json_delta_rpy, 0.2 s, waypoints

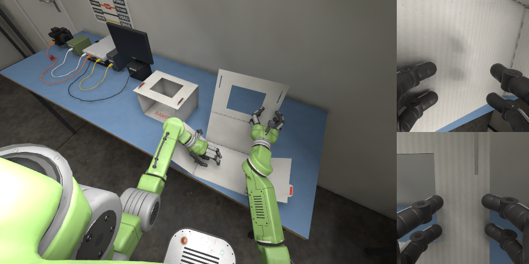R 616 -136 236, 99 -12 -4, -12 -99 0, 40, tips 18 -28 147, 18 28 147, -18 33 147, -18 -33 147. L 457 47 38, -1 -66 -75, -1 -75 66, 56, tips 18 36 147, 18 -36 147, -18 -36 147, -18 36 147. Base. Camera 101 18 759, 56 15 -81, 26 -97 0

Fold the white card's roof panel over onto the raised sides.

{"right": {"position": {"x": 27.9, "y": -2.8, "z": -11.3}, "rotation": {"roll": 0.9, "pitch": 6.8, "yaw": 0.1}, "grip": 0.32, "thumb": {"thumb_x": 0.0, "thumb_y": -0.5, "thumb_z": -0.1}, "index": {"index_x": 0.0, "index_y": 0.1, "index_z": -0.7}, "middle": {"middle_x": 0.0, "middle_y": -27.5, "middle_z": -8.5}, "ring": {"ring_x": 0.0, "ring_y": 25.5, "ring_z": -8.0}}, "left": {"position": {"x": -0.1, "y": -0.4, "z": -3.1}, "rotation": {"roll": -0.3, "pitch": 0.1, "yaw": 0.0}, "grip": 0.50, "thumb": {"thumb_x": 0.0, "thumb_y": -0.2, "thumb_z": 0.0}, "index": {"index_x": 0.0, "index_y": -6.5, "index_z": 0.6}, "middle": {"middle_x": 0.0, "middle_y": -4.4, "middle_z": 0.1}, "ring": {"ring_x": 0.0, "ring_y": 0.5, "ring_z": -0.1}}, "base": {"forward": 0.1, "left": -0.1, "turn_left": 0.0}}
